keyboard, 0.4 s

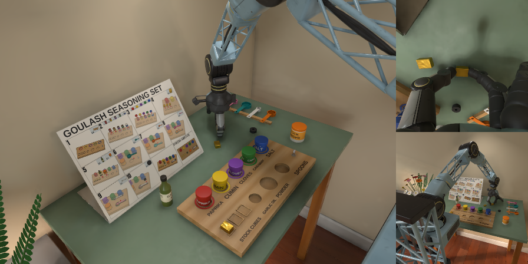R 55 662 958, 0 100 0, -6 0 100, 25, tips 0 -25 176, 30 124 158, 0 23 178, -30 123 159. Camera 686, -3 58 82, 100 5 0

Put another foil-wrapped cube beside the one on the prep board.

> r8 x17 index 0 -11 8 ring 0 -8 6
